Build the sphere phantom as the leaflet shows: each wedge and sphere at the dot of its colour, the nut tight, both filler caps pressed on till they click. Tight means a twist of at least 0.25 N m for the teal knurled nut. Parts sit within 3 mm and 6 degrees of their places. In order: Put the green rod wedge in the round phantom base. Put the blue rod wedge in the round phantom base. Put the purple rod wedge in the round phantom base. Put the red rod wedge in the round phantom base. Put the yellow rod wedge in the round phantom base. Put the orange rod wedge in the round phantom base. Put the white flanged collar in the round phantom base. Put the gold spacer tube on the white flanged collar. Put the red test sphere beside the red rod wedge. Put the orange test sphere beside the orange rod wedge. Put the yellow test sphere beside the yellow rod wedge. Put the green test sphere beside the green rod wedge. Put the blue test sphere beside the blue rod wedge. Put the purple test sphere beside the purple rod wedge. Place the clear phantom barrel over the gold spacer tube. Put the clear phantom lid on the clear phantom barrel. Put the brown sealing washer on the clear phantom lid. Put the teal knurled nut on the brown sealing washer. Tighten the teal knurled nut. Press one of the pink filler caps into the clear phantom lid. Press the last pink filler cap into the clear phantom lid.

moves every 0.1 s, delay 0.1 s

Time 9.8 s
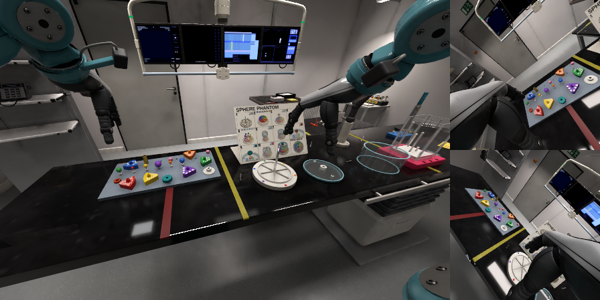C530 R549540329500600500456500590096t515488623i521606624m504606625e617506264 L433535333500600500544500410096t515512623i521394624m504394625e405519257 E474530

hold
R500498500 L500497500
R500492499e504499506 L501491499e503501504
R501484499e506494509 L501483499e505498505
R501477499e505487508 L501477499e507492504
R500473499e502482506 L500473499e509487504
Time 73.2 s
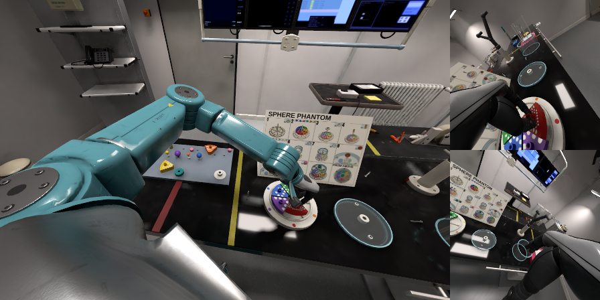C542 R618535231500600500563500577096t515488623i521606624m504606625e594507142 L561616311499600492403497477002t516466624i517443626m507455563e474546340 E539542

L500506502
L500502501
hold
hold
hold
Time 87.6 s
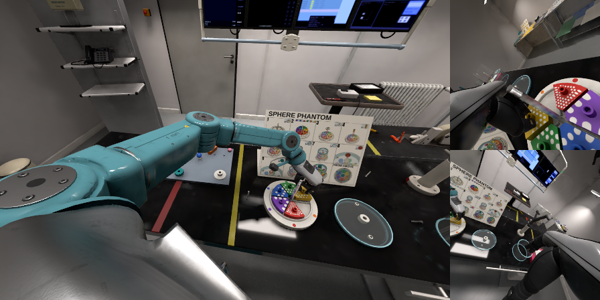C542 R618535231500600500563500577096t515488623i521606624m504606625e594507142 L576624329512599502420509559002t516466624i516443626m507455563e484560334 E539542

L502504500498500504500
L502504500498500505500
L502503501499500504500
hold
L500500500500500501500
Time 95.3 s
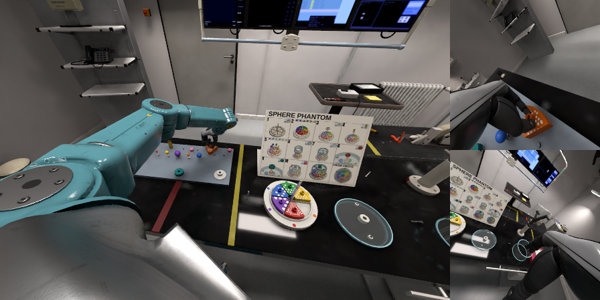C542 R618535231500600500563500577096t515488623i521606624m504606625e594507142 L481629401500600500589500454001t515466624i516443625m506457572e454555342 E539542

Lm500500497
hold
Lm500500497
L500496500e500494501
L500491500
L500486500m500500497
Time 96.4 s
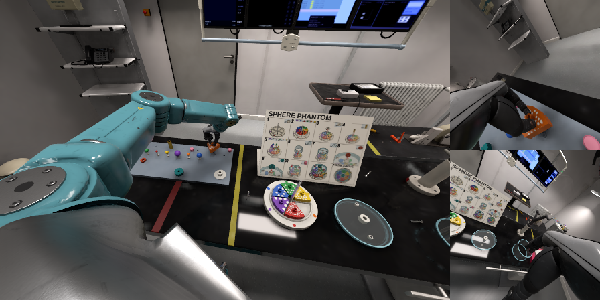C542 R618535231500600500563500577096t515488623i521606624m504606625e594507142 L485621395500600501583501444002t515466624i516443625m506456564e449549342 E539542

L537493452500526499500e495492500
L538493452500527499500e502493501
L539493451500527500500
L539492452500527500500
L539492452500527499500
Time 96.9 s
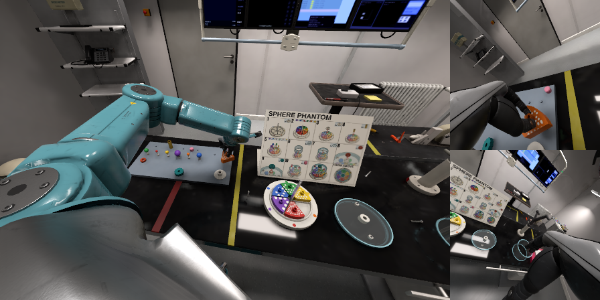C542 R618535231500600500563500577096t515488623i521606624m504606625e594507142 L504616371501600502548501413002t515466624i516443625m506455563e447545342 E539542

L538493452500527499500e518496501
L538493452500526499500e522494501
L538492452500526499500
L537492452500525499500
L537493451500524500500
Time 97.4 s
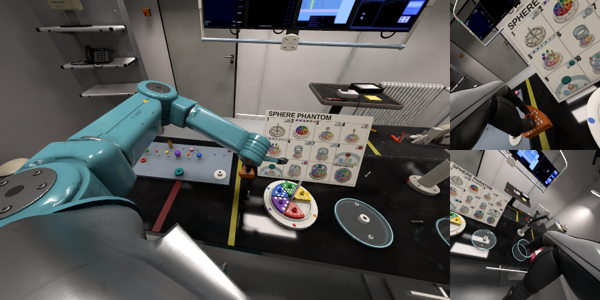C542 R618535231500600500563500577096t515488623i521606624m504606625e594507142 L524612345503600502502502400002t515466624i516443625m506455563e457544343 E539542

L537493451499524500500e533496496
L538493452499524499500e534494494
L541494455500526499500e534497492
L545497461500527499500e531499492
L550502472499529499500e526499492
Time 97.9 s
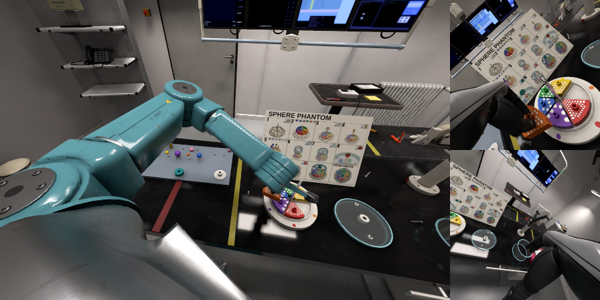C542 R618535231500600500563500577096t515488623i521606624m504606625e595507142 L544609320504600501458503409002t515466624i516443625m506455563e475543340 E539542

L553506485499530498500e521501492
L549510498499527498500e516503493
L542513508499523498500
L529517513499517498500
L516519513499511498500
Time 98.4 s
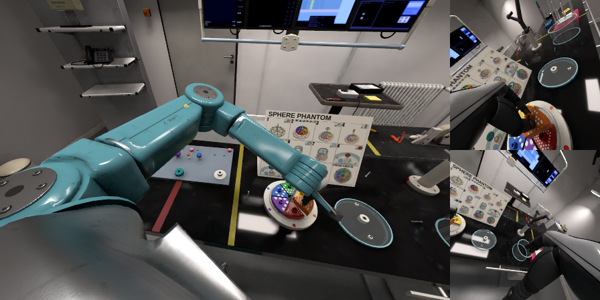C542 R618535231500600500563500577096t515488623i521606624m504606625e594507142 L570613313505600497420502439002t515466624i516443625m506455563e487544336 E539542

L505517510
L499512506
L498506502500500499500
L499502501
hold
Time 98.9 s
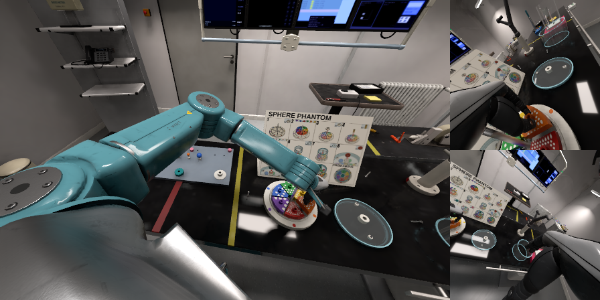C542 R618535231500600500563500577096t515488623i521606624m504606625e595507142 L574620317506600496415503448002t515466624i516443625m506455563e486549335 E539542

hold
hold
L501501501499500500500
L501503501498500500500
L501505501
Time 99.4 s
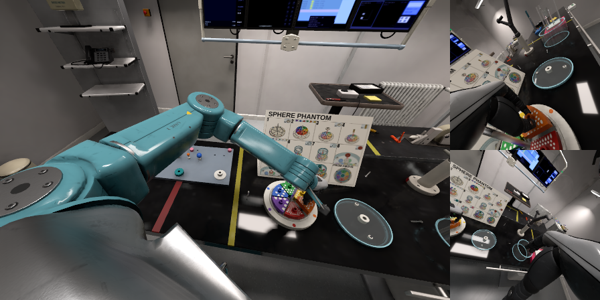C542 R618535231500600500563500577096t515488623i521606624m504606625e595507142 L574620317507600495415503448002t515466624i516443625m506455563e486549336 E539542

L501505502499501500500t502491497i501507498
L501505501
L500505500
L500506500
L500506500
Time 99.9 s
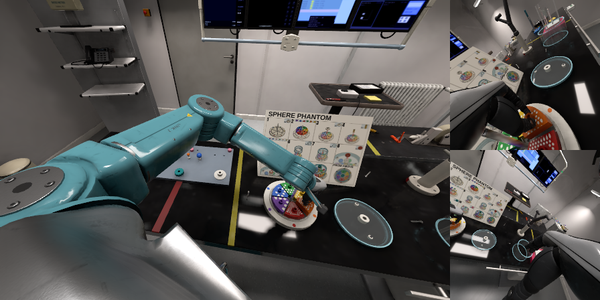C542 R618535231500600500563500577096t515488623i521606624m504606625e595507142 L574623317507600493414502449002t516465624i516442626m506455563e486551335 E539542

L499506500
L499505501
L500505501501500502500
L501504499503500504500e510496496
L502504498504500504500e512495495
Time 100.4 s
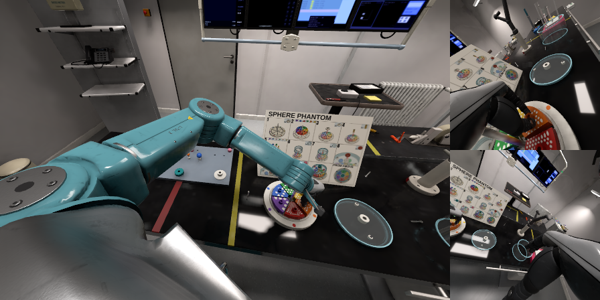C542 R618535231500600500563500577096t515488623i521606624m504606625e595507142 L574626317506600494414502449002t516465624i516442626m506455563e487552335 E539542

L502504498503500503500
L501503499502500503500
L500500500500500500500
hold
hold
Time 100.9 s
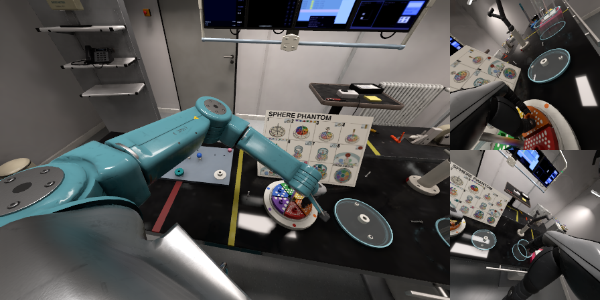C542 R618535231500600500563500577096t515488623i521606624m504606625e595507142 L574627317501600499414500449002t516466624i516442626m506455563e490551333 E539542

L500500500
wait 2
Lt501493498i501507498
L500499500t500497499i500503499
Lt500501500i500499500
Lt500501500i500499500
Lt500502500i500498500
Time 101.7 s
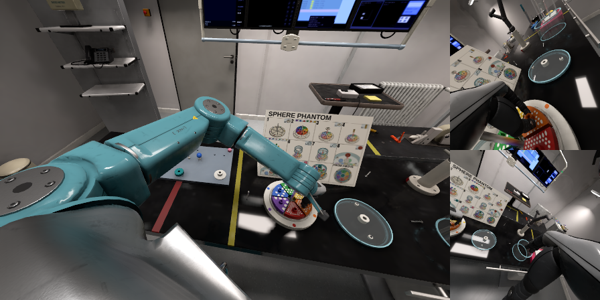C542 R618535231500600500563500577096t515488623i521606624m504606625e594507142 L574627317502600498414500449003t515467624i516442626m506455563e490551333 E539542

L500499500t500502500i499498500
L500496500t500504500i499495500m500500501
L499492500t500510500i499489500m500500502
L499486501t500512500i500487499m500501507
L498479502499499500500t500508500m500501505
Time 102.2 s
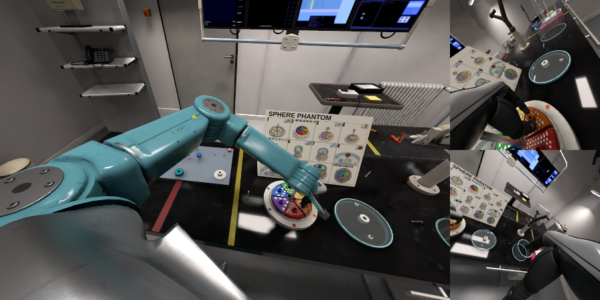C542 R618535231500600500563500577096t515488623i521606624m504606625e594507142 L574625317502600498414500449011t515472624i515436626m507455564e489550334 E539542

L494468504498499499500i500495500m500502505
L489459507497499498500m500500506e480474510
L481454512496498498500e471471512
L473456518494498497500e460473513
L464468525494499497500e449483513
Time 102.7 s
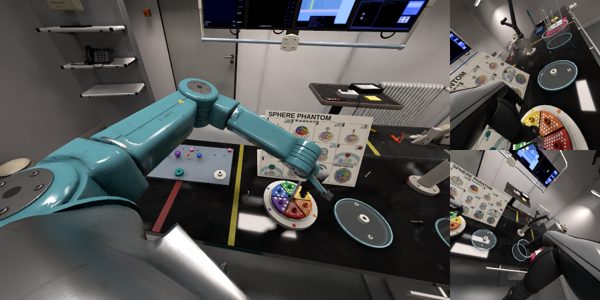C542 R618535231500600500563500577096t515488623i521606624m504606625e595507142 L569608320504600494415501447024t515480624i515426625m507457573e481540338 E539542

L457482531494499497500
L452499534493500497500
L451510533493500497500
L451516531494500497500
L450519530495500497500e447507493
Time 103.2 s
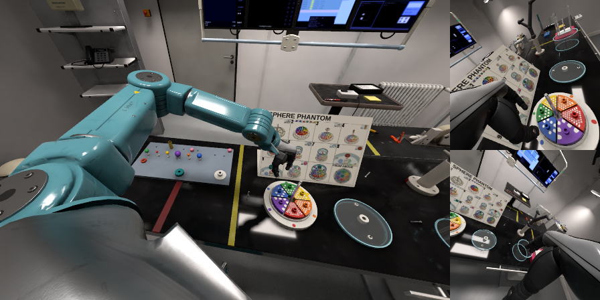C542 R618536231500600500563500577096t515488623i521606624m504606625e595507142 L548601335511598483416500446024t515480624i515426626m507456574e451538343 E539542

L449521528495500497500
L450521526495500497500
L450521525495500497500
L449522525495500497500
L450522525496500497500
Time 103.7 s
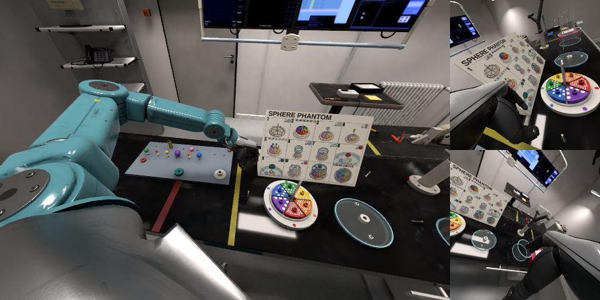C542 R618535231500600500563500577096t515488623i521606624m504606625e594507142 L521610349517595474416500446024t515480624i515426626m507456574e425542337 E539542

L452522524496500498500
L457519522496500498500
L463516519496500498500
L470513515497501498500
L476510512498501499500
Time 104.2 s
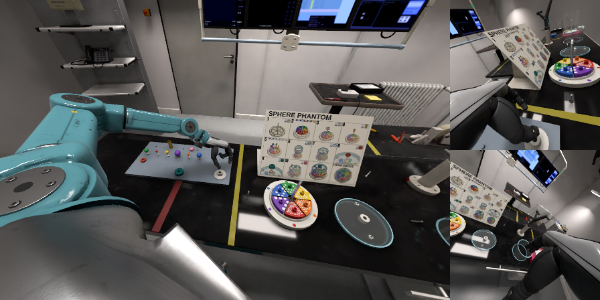C542 R618535231500600500563500577096t515488623i521606624m504606625e594507142 L498620361522592467416500445024t515480624i515426626m507456574e412547330 E539542

L484507509499500499500
L490505506
hold
hold
L500500500
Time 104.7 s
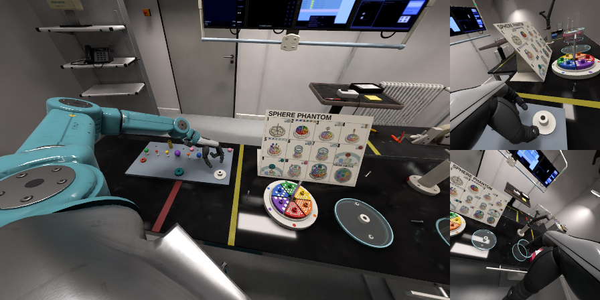C542 R618535231500600500563500577096t515488623i521606624m504606625e594507142 L490624365523591465416500446024t515480624i515426626m507456574e411548328 E539542

hold
L500500500499500500500
hold
hold
L503503495
L506506491
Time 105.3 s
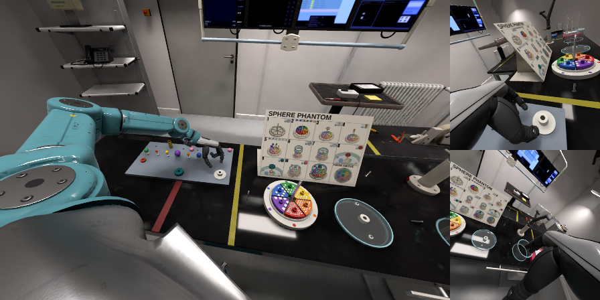C542 R618535231500600500563500577096t515488623i521606624m504606625e594507142 L490624365523591464416500445024t515480624i515426626m507456574e411548328 E539542

L509510487501501500500
L510514486
L508515489e506502504
L504514495e508502505
L501510499
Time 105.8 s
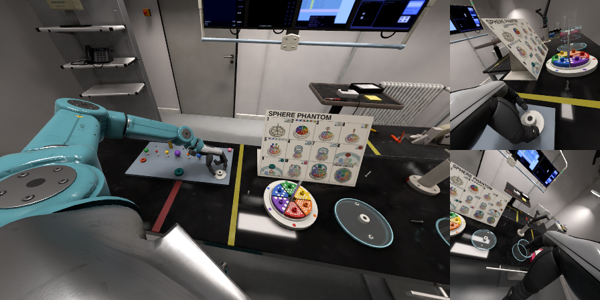C542 R618535231500600500563500577096t515488623i521606624m504606625e594507142 L494630359523591465416500446024t515480624i515426626m507456574e412549329 E539542

L500508499
hold
hold
hold
Lt500495500i500506500
hold
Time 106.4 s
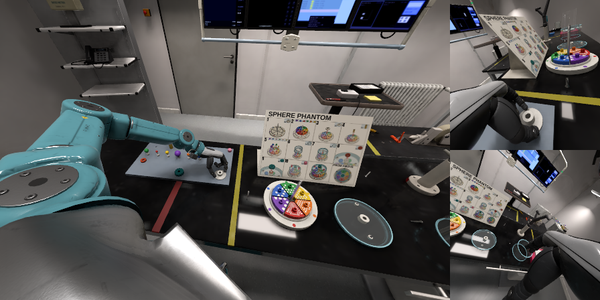C542 R618535231500600500563500577096t515488623i521606624m504606625e595507142 L494633359523591465416500446024t515480624i515426626m507456574e414550330 E539542

Li500506500
Lt500496500i500506500
Li500506500
Lt500497500i500506500
Lt500496500i501506500
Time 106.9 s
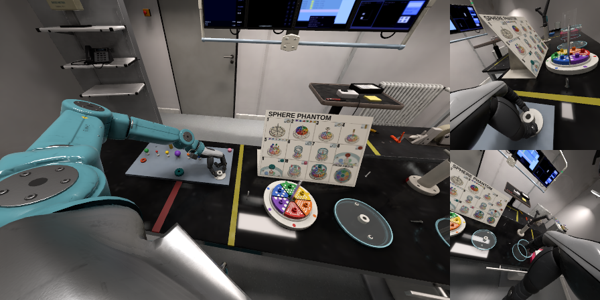C542 R618535231500600500563500577096t515488623i521606624m504606625e595507142 L494633359523591465416500446013t515474624i515436626m507456574e414550330 E539542

Lt500499500i500502499
Lt500497499i501505498
Lt500493498i501508497m500500497
hold
Lt501492498m500500497
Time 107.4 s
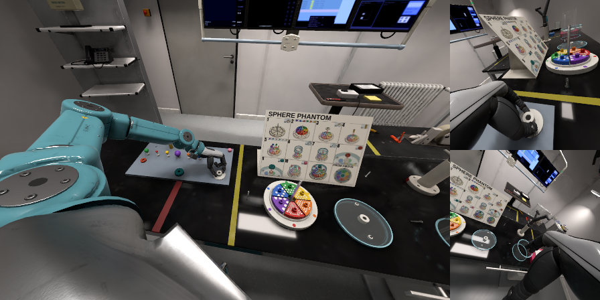C542 R618535231500600500563500577096t515488623i521606624m504606625e595507142 L494633359523591465416500446010t515473624i516439625m507456573e414550330 E539542

Lm500500497
Li501507498m500500497
Li501508498m500500497
Lm500500497
L500496500m500500497
L500492500t500492498m500500497
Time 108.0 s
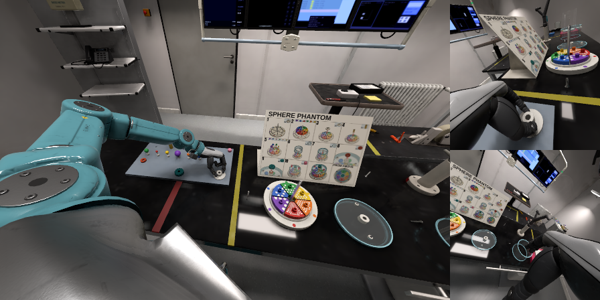C542 R618535231500600500563500577096t515488623i521606624m504606625e595507142 L494633359523591465416500446010t515472624i515439625m507456568e414550330 E539542

L501487500m500500497
L504484498i501509497m500500497
L515481493500501500500t501491498m500499498
L527479487499503500500
L539477482499504500500
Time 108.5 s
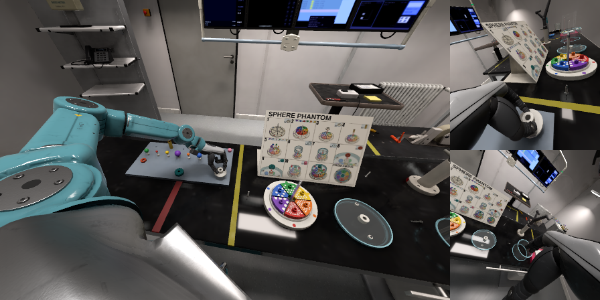C542 R618535231500600500563500577096t515488623i521606624m504606625e595507142 L497626358523591465416500446010t515472624i515439625m507456563e413548330 E539542

L546476478500503500500t501490498
L549475476500503500500e526488515
L549474476500504500500e531484516
L549474477500504500500
L550474476500503500500
